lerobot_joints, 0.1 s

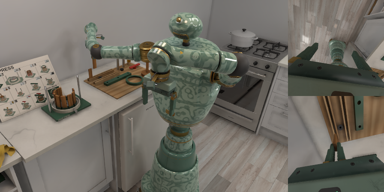R joints 82 58 84 74 54 130 9, 28 -755 192, 0 0 -100, 10 99 0, 9. L joints 130 23 -107 73 163 -121 89, 504 144 379, 0 0 -100, 0 -100 0, 110. Torso joints 396. Base. Camera 1154 562 894, -68 -51 -52, -61 79 2
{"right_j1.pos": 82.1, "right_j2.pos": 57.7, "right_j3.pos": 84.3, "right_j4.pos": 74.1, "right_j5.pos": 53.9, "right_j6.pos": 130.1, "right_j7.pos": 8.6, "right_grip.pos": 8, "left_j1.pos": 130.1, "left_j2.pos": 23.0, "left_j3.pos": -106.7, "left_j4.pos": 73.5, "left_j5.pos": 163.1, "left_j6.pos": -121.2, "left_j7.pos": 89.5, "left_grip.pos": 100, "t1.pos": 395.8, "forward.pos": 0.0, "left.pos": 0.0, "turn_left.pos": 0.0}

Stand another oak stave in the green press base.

{"right_j1.pos": 85.7, "right_j2.pos": 54.4, "right_j3.pos": 78.7, "right_j4.pos": 76.7, "right_j5.pos": 48.5, "right_j6.pos": 136.2, "right_j7.pos": 11.1, "right_grip.pos": 0, "left_j1.pos": 130.0, "left_j2.pos": 22.9, "left_j3.pos": -106.7, "left_j4.pos": 73.3, "left_j5.pos": 163.1, "left_j6.pos": -121.2, "left_j7.pos": 89.4, "left_grip.pos": 100, "t1.pos": 395.8, "forward.pos": 0.2, "left.pos": 0.1, "turn_left.pos": 0.0}
